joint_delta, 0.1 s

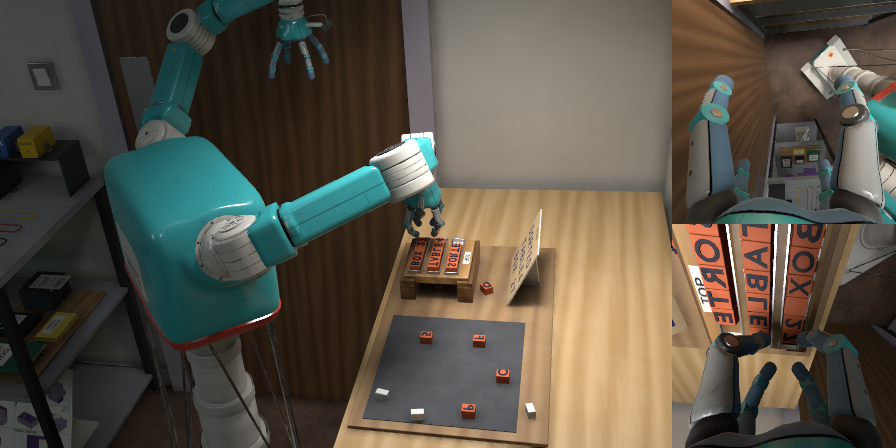R joints 105 41 -101 87 -69 62 140, 518 -101 120, 9 11 -99, -19 98 9, 36, tips 0 -28 123, 27 0 123, 0 22 121, -21 0 121. L joints 126 72 -88 85 -56 111 -47, 420 302 419, 0 0 -100, 0 -100 0, 126, tips 0 73 123, 73 0 123, 0 -73 123, -73 0 123. Torso joints 444. Base. Camera -295 -1533 1092, 33 80 -50, 89 -44 -11

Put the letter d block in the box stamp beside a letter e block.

R486558529524499554239505t500500500i501500500m500505501r494500502 B500500500
